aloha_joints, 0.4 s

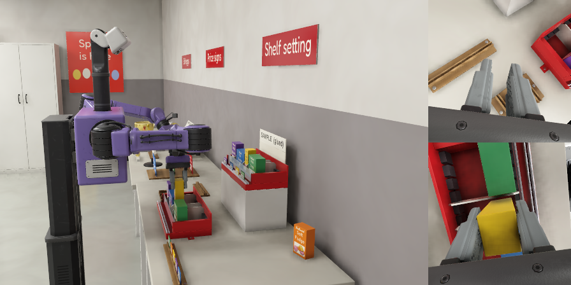R joints 92 13 83 112 48 125 146, 334 -14 168, 0 -31 -95, -100 1 0, 40. L joints 61 119 108 119 123 58 -79, 401 432 249, 49 -50 -71, -71 -70 0, 20. Torso joints 787. Base. Camera 104 -1560 628, 23 96 -18, 97 -24 0
[1.071, 2.084, 1.890, 2.081, 2.149, 1.014, -1.375, 0.22, 1.599, 0.229, 1.446, 1.961, 0.835, 2.190, 2.546, 0.42, 0.787, 0.000, 0.000, 0.000]

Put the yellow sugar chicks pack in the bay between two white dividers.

[1.072, 2.085, 1.889, 2.081, 2.149, 1.014, -1.376, 0.22, 1.527, 0.219, 1.396, 1.947, 0.783, 2.137, 2.588, 0.36, 0.787, 0.000, 0.000, 0.000]
